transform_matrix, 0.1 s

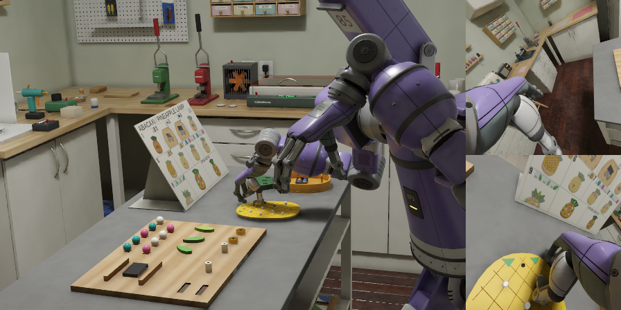R 186 -614 869, -11 9 -99, 36 -92 -13, 21, tips 16 22 107, 17 70 108, 6 45 63, -11 43 56. L 427 234 1220, 0 0 -100, -100 0 0, 96, tips 15 12 123, 21 -106 124, 4 -106 125, -13 -107 122. Base. Camera 954 1235 1569, -35 -90 -26, -93 37 -4
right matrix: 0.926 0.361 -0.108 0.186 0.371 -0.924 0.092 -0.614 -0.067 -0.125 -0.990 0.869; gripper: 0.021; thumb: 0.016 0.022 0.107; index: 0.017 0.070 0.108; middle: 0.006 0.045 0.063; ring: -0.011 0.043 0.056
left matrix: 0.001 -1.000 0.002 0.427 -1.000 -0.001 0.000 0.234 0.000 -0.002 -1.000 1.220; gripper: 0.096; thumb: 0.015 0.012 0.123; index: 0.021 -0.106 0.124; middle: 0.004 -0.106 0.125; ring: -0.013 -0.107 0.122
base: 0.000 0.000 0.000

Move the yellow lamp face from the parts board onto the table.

right matrix: 0.925 0.363 -0.110 0.186 0.373 -0.923 0.093 -0.614 -0.068 -0.127 -0.990 0.865; gripper: 0.006; thumb: 0.018 0.034 0.102; index: 0.019 0.058 0.103; ring: -0.011 0.043 0.055
left matrix: 0.001 -1.000 0.002 0.426 -1.000 -0.001 0.000 0.234 0.000 -0.002 -1.000 1.220
